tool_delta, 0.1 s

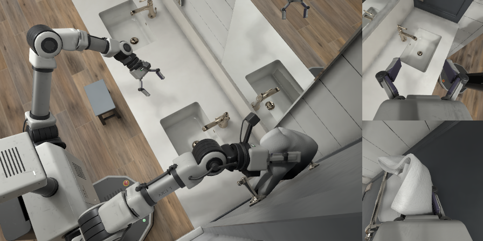R 268 700 173, 97 24 7, 24 -83 -50, 12. L -130 1155 607, 62 64 -46, -59 0 -80, 96. Camera 1518, -1 93 36, 100 1 0

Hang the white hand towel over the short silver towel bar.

R490472504505502486495 L500500500
